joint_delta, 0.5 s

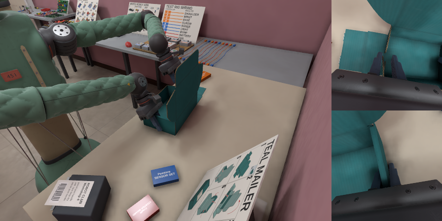R joints 98 0 -106 94 66 -72 87, 728 297 21, 48 9 -88, 24 -97 4, 13. L joints 56 88 -56 128 65 -72 55, 640 521 98, 50 11 -86, 21 -98 0, 24. Torso joints 508. Base. Camera 1189 -94 586, -57 53 -62, 71 70 -6

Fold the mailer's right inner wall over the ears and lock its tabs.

R498493484503461502528500 L498509501490525519486500 T499 B500500500
